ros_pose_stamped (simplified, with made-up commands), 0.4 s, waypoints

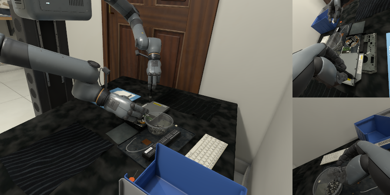R 552 -1 627, 30 81 -50, 94 -35 1, 8, tips 17 29 123, 25 63 125, 6 44 75, -13 40 66. L 419 251 611, 2 2 -100, -65 76 0, 8, tips 16 -34 123, 25 -58 124, 6 -59 124, -14 -43 56. Base. Camera 883 -468 960, -50 74 -44, 81 59 7
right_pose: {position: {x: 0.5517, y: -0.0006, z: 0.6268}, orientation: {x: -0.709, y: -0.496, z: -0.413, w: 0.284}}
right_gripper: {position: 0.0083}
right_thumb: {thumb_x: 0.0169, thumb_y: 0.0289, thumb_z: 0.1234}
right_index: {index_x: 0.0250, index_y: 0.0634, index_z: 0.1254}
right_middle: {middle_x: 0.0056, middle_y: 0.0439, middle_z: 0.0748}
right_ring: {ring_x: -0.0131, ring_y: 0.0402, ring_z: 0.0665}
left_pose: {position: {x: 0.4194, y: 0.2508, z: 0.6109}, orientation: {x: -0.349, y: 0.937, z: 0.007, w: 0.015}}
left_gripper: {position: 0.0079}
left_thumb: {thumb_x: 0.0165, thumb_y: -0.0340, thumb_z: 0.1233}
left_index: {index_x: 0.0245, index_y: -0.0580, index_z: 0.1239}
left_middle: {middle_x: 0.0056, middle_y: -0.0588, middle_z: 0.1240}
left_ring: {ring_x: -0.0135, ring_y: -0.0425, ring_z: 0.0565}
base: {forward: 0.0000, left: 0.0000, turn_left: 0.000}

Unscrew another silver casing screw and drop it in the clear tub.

right_pose: {position: {x: 0.5519, y: 0.0000, z: 0.6270}, orientation: {x: -0.706, y: -0.498, z: -0.414, w: 0.288}}
right_thumb: {thumb_x: 0.0162, thumb_y: 0.0296, thumb_z: 0.1241}
right_index: {index_x: 0.0248, index_y: 0.0635, index_z: 0.1254}
right_middle: {middle_x: 0.0056, middle_y: 0.0439, middle_z: 0.0743}
right_ring: {ring_x: -0.0132, ring_y: 0.0402, ring_z: 0.0661}
left_pose: {position: {x: 0.4200, y: 0.2518, z: 0.6112}, orientation: {x: -0.692, y: 0.722, z: 0.017, w: 0.017}}
left_gripper: {position: 0.0000}
left_thumb: {thumb_x: 0.0220, thumb_y: -0.0700, thumb_z: 0.1053}
left_index: {index_x: 0.0225, index_y: -0.0379, index_z: 0.1148}
left_middle: {middle_x: 0.0056, middle_y: -0.0396, middle_z: 0.1133}
left_ring: {ring_x: -0.0134, ring_y: -0.0424, ring_z: 0.0566}
base: {forward: 0.0000, left: 0.0002, turn_left: 0.000}
